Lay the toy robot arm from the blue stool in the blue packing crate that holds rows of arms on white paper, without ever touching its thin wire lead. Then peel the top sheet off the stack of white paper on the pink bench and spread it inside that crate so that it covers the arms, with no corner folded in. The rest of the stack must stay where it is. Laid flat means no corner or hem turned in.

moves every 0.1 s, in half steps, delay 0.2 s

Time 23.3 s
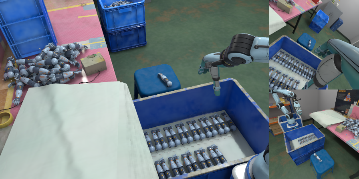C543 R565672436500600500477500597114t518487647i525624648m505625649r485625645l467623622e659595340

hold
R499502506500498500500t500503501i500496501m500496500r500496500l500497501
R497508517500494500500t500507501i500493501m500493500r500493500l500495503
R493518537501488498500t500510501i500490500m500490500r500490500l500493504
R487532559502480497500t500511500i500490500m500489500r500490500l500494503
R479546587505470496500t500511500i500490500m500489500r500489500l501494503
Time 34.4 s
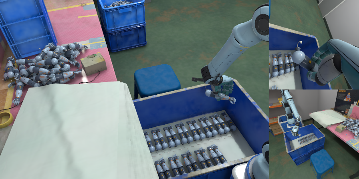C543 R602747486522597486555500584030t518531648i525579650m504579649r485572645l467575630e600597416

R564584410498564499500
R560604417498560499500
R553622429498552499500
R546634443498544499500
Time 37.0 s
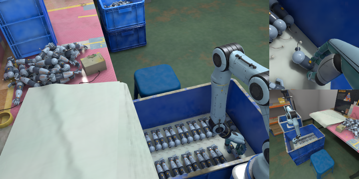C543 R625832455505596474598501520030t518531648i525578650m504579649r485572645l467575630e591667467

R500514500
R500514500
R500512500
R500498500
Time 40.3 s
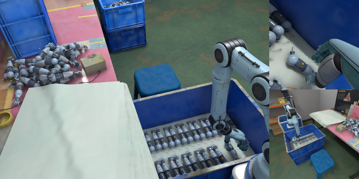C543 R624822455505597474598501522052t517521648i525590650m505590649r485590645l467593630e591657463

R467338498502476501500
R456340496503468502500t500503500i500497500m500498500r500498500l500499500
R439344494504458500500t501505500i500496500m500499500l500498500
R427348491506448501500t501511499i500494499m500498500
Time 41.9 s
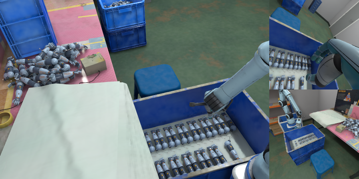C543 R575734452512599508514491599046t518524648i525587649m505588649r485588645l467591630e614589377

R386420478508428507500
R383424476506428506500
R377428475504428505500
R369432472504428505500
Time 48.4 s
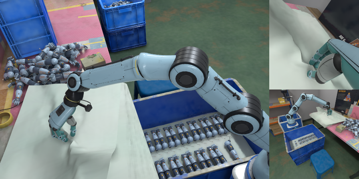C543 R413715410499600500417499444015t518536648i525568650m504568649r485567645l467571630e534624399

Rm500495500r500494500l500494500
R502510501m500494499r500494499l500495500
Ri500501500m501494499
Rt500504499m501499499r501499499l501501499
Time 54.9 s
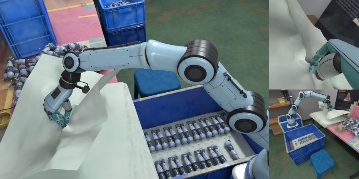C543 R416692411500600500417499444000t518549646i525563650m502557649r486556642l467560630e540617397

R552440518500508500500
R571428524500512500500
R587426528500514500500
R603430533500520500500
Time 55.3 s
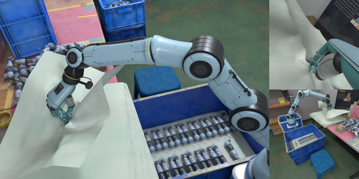C543 R421686412499600500416499445000t518549646i525563650m502557649r486556642l467560630e546613397

R616436538500526500500
R630448543501532498500
R639460546501538498500
R646474547501542498500t505538480
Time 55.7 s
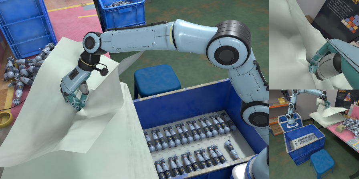C543 R437674418499600499411499455000t518549646i525563650m502557649r486556642l467560630e562600395

R647482548501544498500
R647488548501544498500
R647490548501544498500
R649492549501544498500
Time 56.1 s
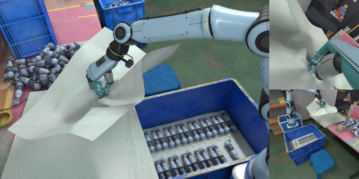C543 R462668425499600500403499478000t518549646i525564650m502557649r486556642l467560630e586589389

R649496549501544498500
R649498549501544498500
R647502548501542498500
R647506548501542498500
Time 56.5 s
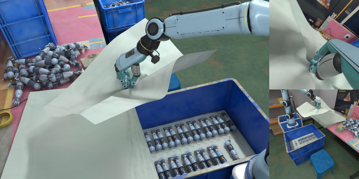C543 R487667434499600500400499504000t519549646i525564650m502557649r486556643l467560630e607583380

R647510548501540498500
R647512548502540497500
R647516548502538497500
R647522548502538497500
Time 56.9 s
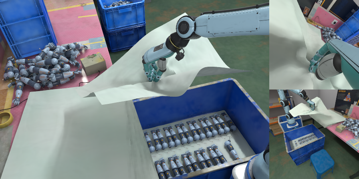C543 R513668442498600499404498529000t519549646i525564650m502557649r486556642l467560630e624582369

R645530549501536498500
R640544549502534497500
R631560544502532497500
R612580537502528497500t504537480
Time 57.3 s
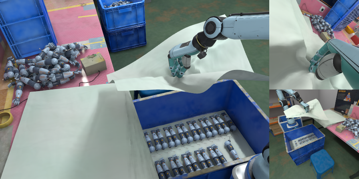C543 R538671449498600500413498549000t519549646i525564650m503557649r486556642l467560630e633583357

R591594530501524498500
R567608524501518498500
R548614517502512497500e473504535
R530616512e473506549
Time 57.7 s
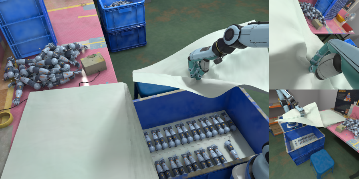C543 R558684456498600500423499563000t520549646i525564650m503556649r486556642l467560630e632584351

R515608506
R508584502501502498500
R504558500
R502530501
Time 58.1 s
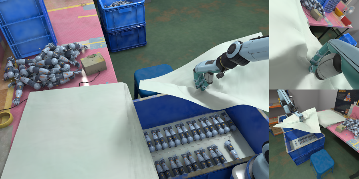C543 R565703458499600501426499567000t520550646i525564650m503556649r486556642l467560630e628585358

hold
hold
hold
hold
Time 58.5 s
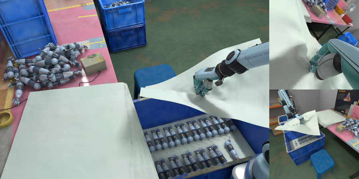C543 R565710458500600501426499568000t520550646i525564650m503556649r486556642l467560630e626586363

hold
hold
hold
hold
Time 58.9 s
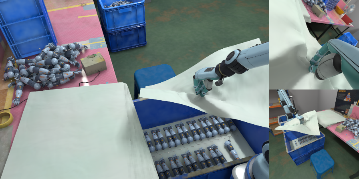C543 R565710458500600501426499568000t520550646i525564650m503556649r486556642l467560630e626586363

hold
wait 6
R501508498499498502500
R502518497500494504500
R504536493500488509500
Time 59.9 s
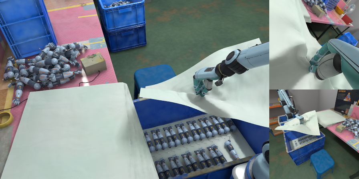C543 R565710458500600501426499568000t520550646i525564650m503556649r486556642l467560630e626586363

R505554491500484512500
R508568491500478516500
R508578491501476519500
R509576491501476519500
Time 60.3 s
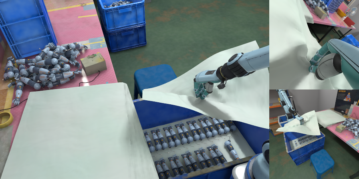C543 R566716457496600500423497563000t520549646i525564650m503556649r486556642l467560630e625589364

R509572491500478516500
R507554492499482513500
R504538493500488509500
R502520497502494505500
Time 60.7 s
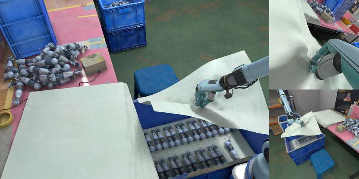C543 R566729455486599499415488552000t519549646i525564650m503556649r486556642l467560630e622597372

hold
hold
hold
hold
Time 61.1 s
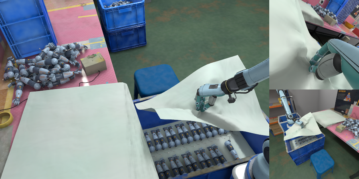C543 R567734455482598498413485547000t519549646i525564650m503556649r486556642l467560630e621600376

hold
hold
hold
hold
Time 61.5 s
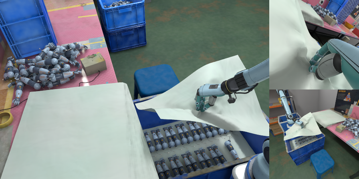C543 R567734455482598498413485547000t519549646i525564650m503556649r486556642l467560630e621600376

hold
hold
R500512500e496500516
R499526502e494506527
R499554502e490522543
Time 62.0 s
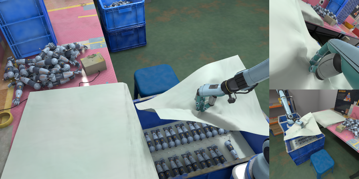C543 R567734455482598498413485547000t519549646i525564650m503556649r486556642l467560630e621600376

R499576502e489538553
R499598502e485554563
R498608503
R499614502500500500500
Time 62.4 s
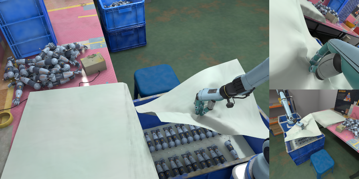C543 R567743455482598498413485547000t519549646i525564650m503556649r486556642l467560630e620603382

R499616502
R500620500
R500622500
R500624500e484592565
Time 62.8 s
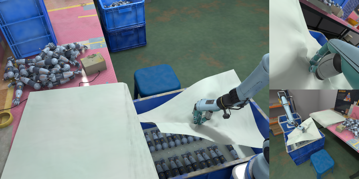C543 R566763456482598497413485547000t519549646i525564650m503556649r486556642l467560630e617615394

R500626500e482590577
R501624498e480590585
R501622498e481592579
R501608498e482582577
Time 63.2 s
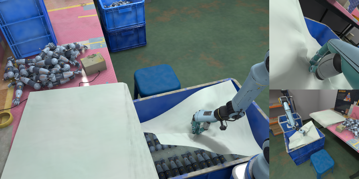C543 R566785456482598497413485547000t519549646i525564650m503556649r486556642l467560630e614630407

R501594498e481572579
R500582500e481562583
R500576500e480560581
R500574500e484564565
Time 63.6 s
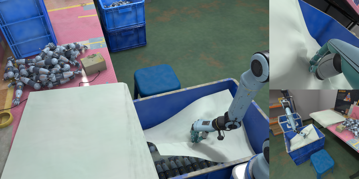C543 R566803455482598497413485547000t519549646i525564650m503556649r486556642l467560630e611644421

R500572500e490564547
R500560500e492556535
R501546498e494544527
R501526498e496524516
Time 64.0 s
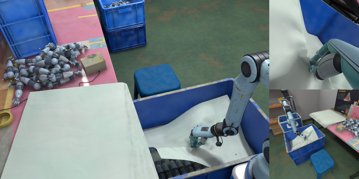C543 R566816455482598498413485547000t519549646i525564650m503556649r486556642l467560630e608655433

hold
hold
R500500500
hold
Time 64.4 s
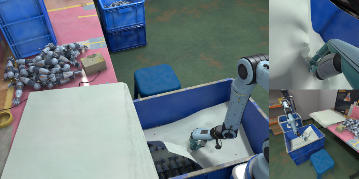C543 R566820455482598498413485547000t519549646i525564650m503556649r486555642l467560630e608661437

hold
hold
hold
hold
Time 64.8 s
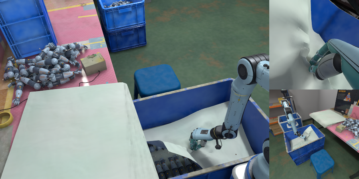C543 R566820455482598498413485547000t519549646i525564650m503556649r486555642l467560630e608661437

hold
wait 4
Rt504534482i498477489m503491494r500501501l500501500
Rt501516492i499492495m502502498r499510502l498510501
Rt499488500i500515500m500519500r498520503l498519501
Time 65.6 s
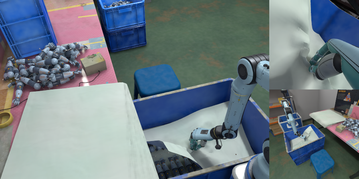C543 R566820455482598498413485547000t519549646i525564650m503556649r486555642l467560630e608661437

Rt499474502i500520500m501528501r499529502l500526500
Rt499471503i500522500m501525501r500521500
Rt499482502i500513500m502515500r501513499l502511499
Rt500495500i500504499l501505499
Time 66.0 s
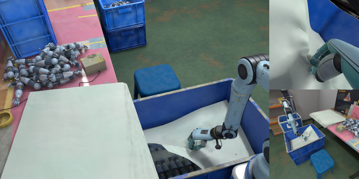C543 R566820455482598498413485547015t518541646i525575649m503573649r484574645l465578631e608661437

Rm500501500r500502500
Ri500499500
hold
R500496500t500497500i500503500m500503500r500503500l500503500
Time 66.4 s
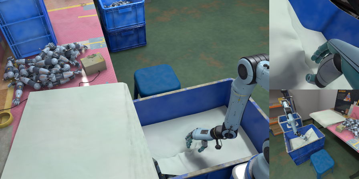C543 R566820455482598498413485547046t518524648i525587649m505587649r485587644l467590630e608661437

R500486500t500494500i500506500m500507500r500507500l500507500
R500470500t500491500i500509500m500510500r500510500l501507500
R500444500t500490500i500509500m500510500r500510500l501507500
R499418502m500506500
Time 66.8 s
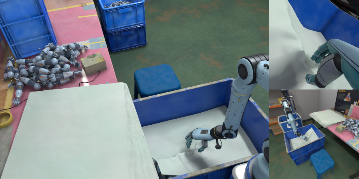C543 R566820455482598498413485547050t518522648i525590649m505590649r485590644l467593630e608660436

R501394503500502500500l500504500
R499374506500506500500l500503500e512384442
R498362508500508500500i500501500
R497354510498510499500l500501500
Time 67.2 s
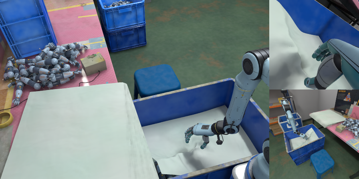C543 R566807456482598498413484547069t518512648i525599649m505599649r485600644l468600630e609649431

R496350511498514499500
R497348514498516499500
R496348516497518501500e519384396
R495348518499518502500e521392397
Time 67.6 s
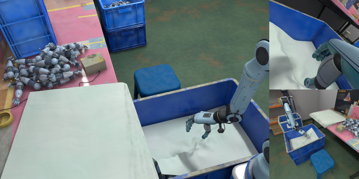C543 R566783457482598500416485552070t518512648i525599649m505599649r485600644l468603630e611627416

R495350518500518500500e524400396
R496358516500516500500
R495376513498514499500
R496402511498512499500
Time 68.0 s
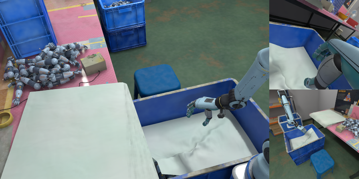C543 R565757460481598502423484561070t518512648i525599649m505599649r485600644l468603630e615608398

R498430508
R500458504500504500500
R499480502
R499492502
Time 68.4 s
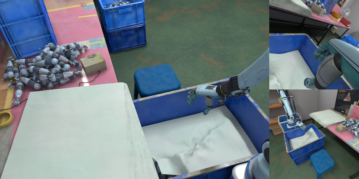C543 R565738462482598503427485567070t518512648i525599649m505599649r485600644l468603630e618598384

hold
hold
hold
hold
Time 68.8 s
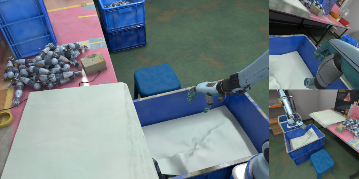C543 R565736463482598503428485568070t518512648i525599649m505599649r485600644l468603630e619596382

hold
hold
hold
hold
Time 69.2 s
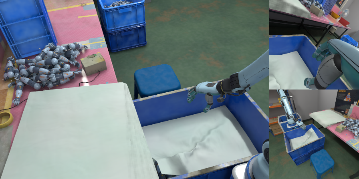C543 R565736463482598503428485568070t518512648i525599649m505599649r485600644l468603630e619596382

hold
hold
hold
hold
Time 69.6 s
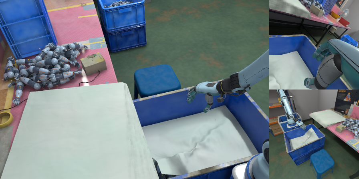C543 R565736463482598503428485568070t518512648i525599649m505599649r485600644l468603630e619596382

done
